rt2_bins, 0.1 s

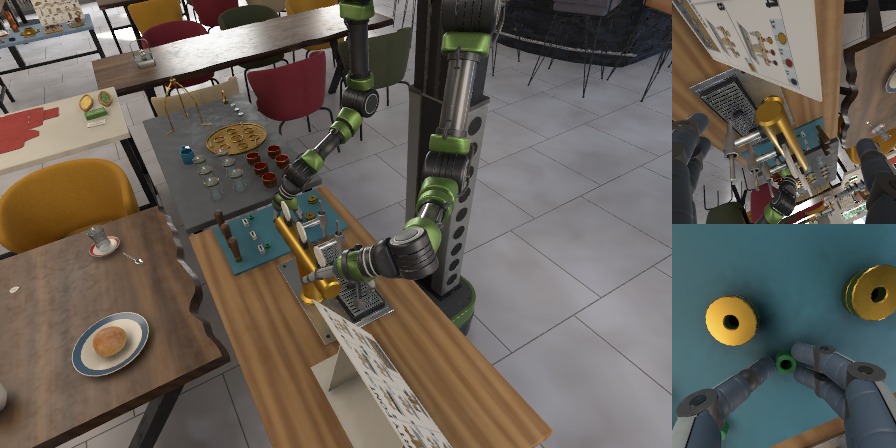R 442 -186 9, -1 1 -100, -85 53 1, 15, tips 0 -17 145, 12 15 147, -12 16 147. L 583 360 293, 7 -54 -84, 83 -44 35, 126, tips 0 75 146, 12 -74 147, -12 -74 147. Base. Camera 893 893 1003, -39 -65 -66, -82 57 -8

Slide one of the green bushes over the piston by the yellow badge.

0 128 128 128 128 128 128 234 128 126 128 128 128 128 128 128 128 128 128 128 128 128 128 0 128 128 128 128 128 128 128 128 128 128 128 128
